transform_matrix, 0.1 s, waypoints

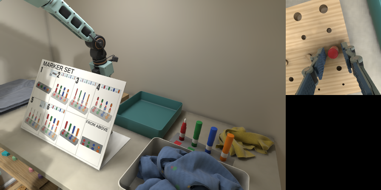R 678 71 69, 26 -1 -97, -6 -100 0, 37. Base. Camera -10 -490 494, 80 41 -44, 48 -87 6
matrix: 0.964 -0.062 0.260 0.678 -0.061 -0.998 -0.015 0.071 0.260 -0.001 -0.966 0.069; gripper: 0.037
base: 0.000 0.000 0.000

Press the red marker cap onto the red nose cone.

matrix: 0.963 -0.063 0.261 0.677 -0.061 -0.998 -0.014 0.071 0.262 -0.002 -0.965 0.067
